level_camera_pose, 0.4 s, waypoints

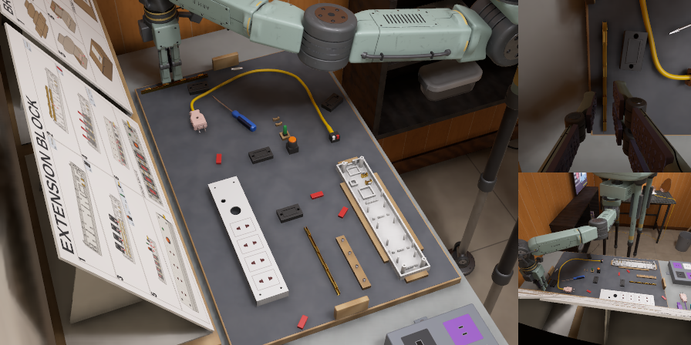R -217 1060 1195, 0 100 0, 34 0 -94, 19. Base. Camera 1124, -2 76 65, 100 2 0
R446765549500600500534500406019 B500500500

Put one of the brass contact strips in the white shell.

R446772549500600500534500406019
